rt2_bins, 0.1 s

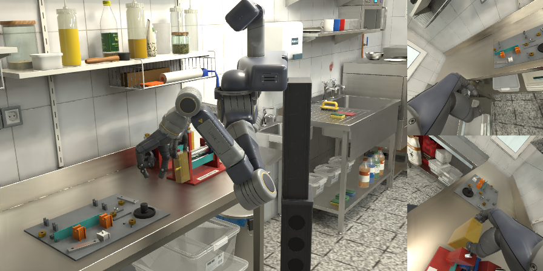R 411 -332 165, -7 5 -100, 47 88 1, 52, tips 16 24 125, 24 91 125, 7 91 126, -10 43 56, -22 42 51. L 285 462 360, -1 0 -100, -100 0 1, 15, tips 15 -26 124, 15 -68 125, 6 -43 74, -10 -40 66, -22 -39 60. Base. Camera -77 1541 768, 19 -95 -26, -98 -19 -3

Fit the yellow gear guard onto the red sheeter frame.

0 128 128 128 128 128 128 158 128 128 128 128 128 128 128 128 128 128 128 128 128 128 128 128 128 128 128 128 128 216 128 128 128 128 128 128 128 128 128 128 128 128 128 128 128 128 128 128
